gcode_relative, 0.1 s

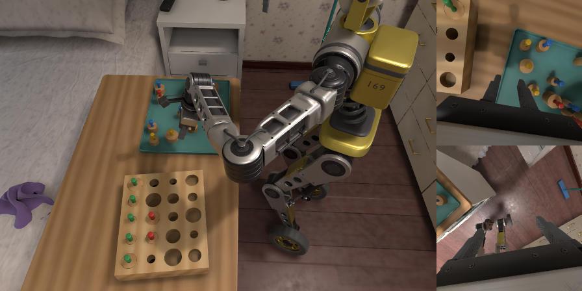R 379 -270 250, 0 0 -100, 0 -100 0, 110. L 425 346 112, 28 15 -95, 47 -88 0, 36. Base. Camera 13 878 923, 28 -53 -80, -89 -46 -1

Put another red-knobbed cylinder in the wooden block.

T2 G91 G1 X5.4 Y-22.5 Z0.2 A0.2 B0.2 C-3.1 S36.2
